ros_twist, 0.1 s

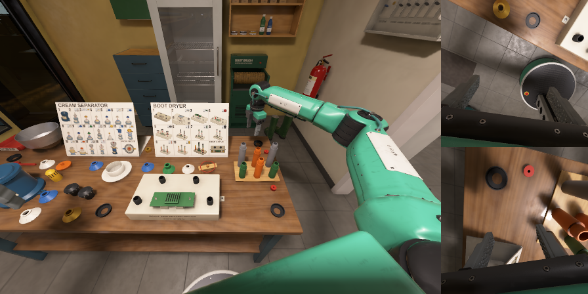R 715 -354 162, 1 1 -100, -99 -13 -1, 68. L 400 427 316, 0 0 -100, 0 -100 0, 110. Base. Head -15 42. Camera 135 -21 620, 72 -19 -67, -26 -97 0

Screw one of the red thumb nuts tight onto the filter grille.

right_twist: {linear: {x: -0.037, y: -0.194, z: -0.178}, angular: {x: -0.03, y: -0.02, z: 1.07}}
right_gripper: {position: 0.068}
left_twist: {linear: {x: 0.000, y: 0.000, z: 0.000}, angular: {x: 0.00, y: 0.00, z: 0.00}}
left_gripper: {position: 0.110}
cmd_vel: {linear: {x: 0.000, y: 0.000}, angular: {z: 0.00}}
head: {pan: 0.00, tilt: 0.00}
